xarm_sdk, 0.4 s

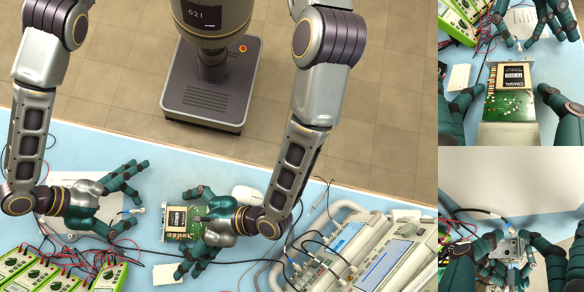R 898 -63 932, -6 64 -77, -100 -8 1, 38, tips 0 -34 231, 37 163 208, 0 32 235, -37 161 209. L 889 127 940, 18 -69 -70, -98 -20 -6, 141, tips 0 85 232, 37 -164 207, 0 -83 235, -37 -164 207. Camera 851 214 1970, -23 -4 -97, -23 97 1
right.set_servo_cartesian([898.0, -63.1, 931.7, 179.0, 39.9, -86.3])
right.set_gripper_position(158)
right.move_thumb(0.0, -33.8, 231.4)
right.move_index(36.8, 163.0, 207.8)
right.move_middle(0.0, 32.0, 234.9)
right.move_ring(-36.8, 161.3, 208.8)
left.set_servo_cartesian([889.0, 126.9, 939.6, -175.0, -45.0, -82.2])
left.set_gripper_position(593)
left.move_thumb(0.0, 85.5, 232.0)
left.move_index(36.8, -164.0, 206.6)
left.move_middle(0.0, -83.5, 234.6)
left.move_ring(-36.8, -163.5, 207.3)

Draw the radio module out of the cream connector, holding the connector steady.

right.set_servo_cartesian([898.1, -62.4, 938.8, 179.0, 39.8, -86.3])
right.move_thumb(0.0, -34.0, 231.3)
right.move_index(36.9, 164.6, 206.4)
right.move_middle(0.0, 32.0, 235.0)
right.move_ring(-36.9, 164.0, 206.4)
left.set_servo_cartesian([889.1, 130.2, 947.1, -175.0, -45.0, -82.3])
left.set_gripper_position(591)
left.move_thumb(0.0, 86.2, 231.7)
left.move_index(36.9, -164.4, 206.3)
left.move_middle(0.0, -83.8, 234.3)
left.move_ring(-36.9, -164.7, 206.9)
